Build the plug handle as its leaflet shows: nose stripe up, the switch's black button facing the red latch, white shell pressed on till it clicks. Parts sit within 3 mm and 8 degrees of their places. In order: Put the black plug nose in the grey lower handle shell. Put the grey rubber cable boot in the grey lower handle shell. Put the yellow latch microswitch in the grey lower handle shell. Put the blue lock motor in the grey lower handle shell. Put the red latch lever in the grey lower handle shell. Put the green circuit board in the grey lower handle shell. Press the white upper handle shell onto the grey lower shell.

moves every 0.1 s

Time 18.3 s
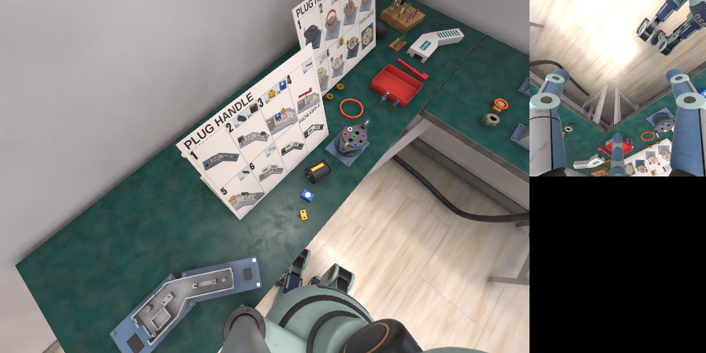C569 R637594270500600500410500544142t500418647i571541647m429541647e565505229

hold
B500500503
B500499509
B501497518
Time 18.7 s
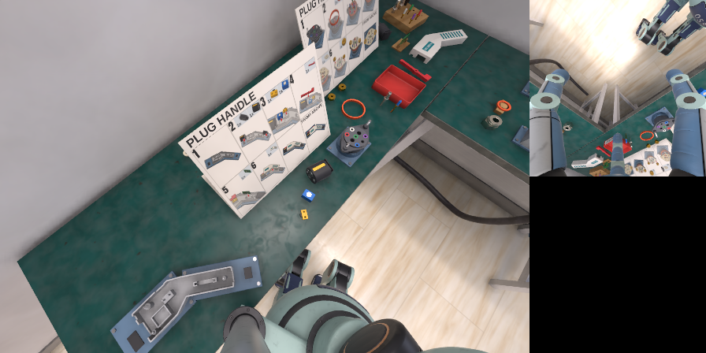C569 R637594270500600500410500544142t500418647i571541647m429541647e565505228

B502496528
B502494538
B503493546
B503492553
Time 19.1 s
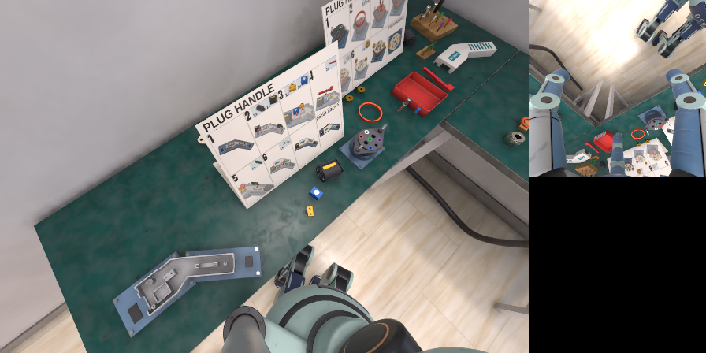C569 R637594270500600500410500544142t500418647i571541647m429541647e565505229

B503492559
B504491565
B505490572
B505489576
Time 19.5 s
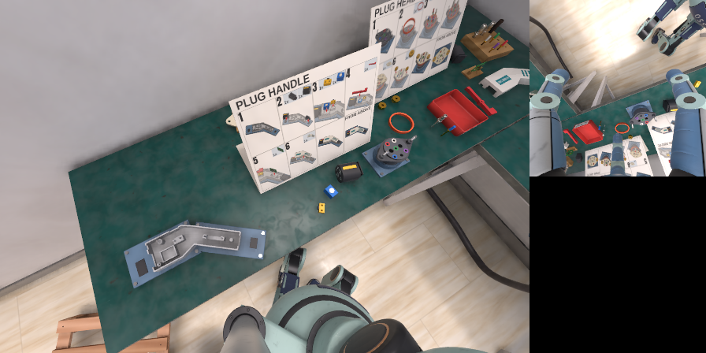C569 R637594270500600500410500544142t500418647i571541647m429541647e565505229

B504489577
B505489579
B505489582
B505489581
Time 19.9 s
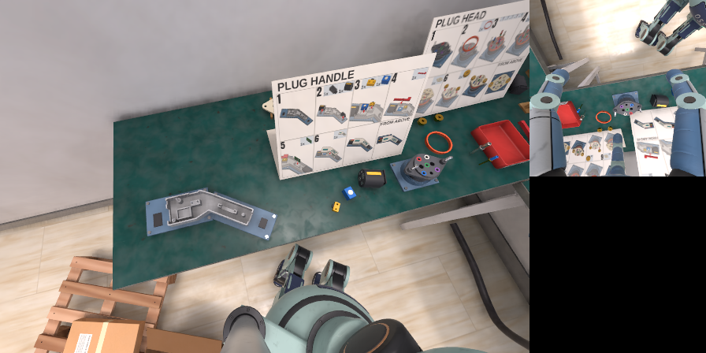C569 R637594270500600500410500544142t500418647i571541647m429541647e565505229

B505489579
B505489577
B504490574
B504490570
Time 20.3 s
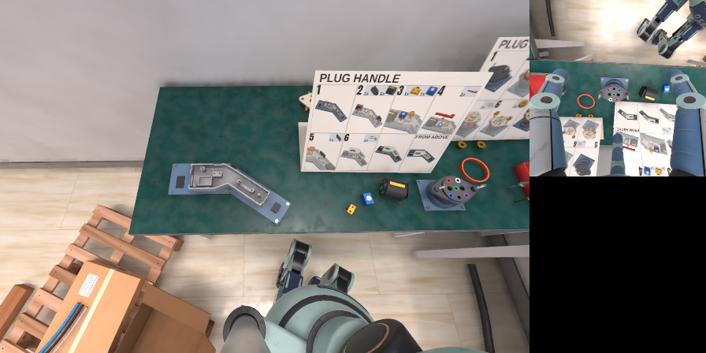C569 R637594270500600500410500544142t500418647i571541647m429541647e565505229

B504491562
B503492557
B503493549
B502494541
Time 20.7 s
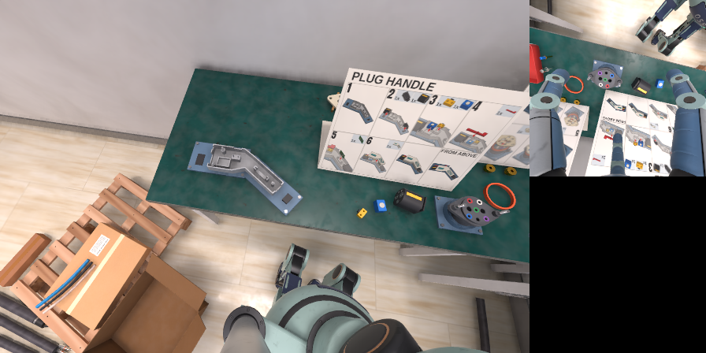C569 R637594270500600500410500544142t500418647i571541647m429541647e565505229

B502496532
B501497524
B501498514
hold
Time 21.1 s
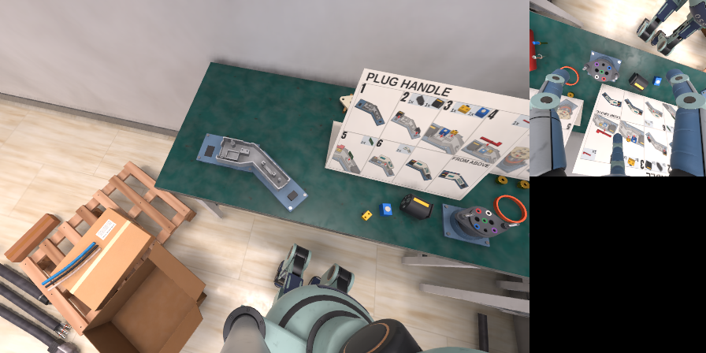C569 R637594270500600500410500544142t500418647i571541647m429541647e565505229

hold
hold
hold
hold
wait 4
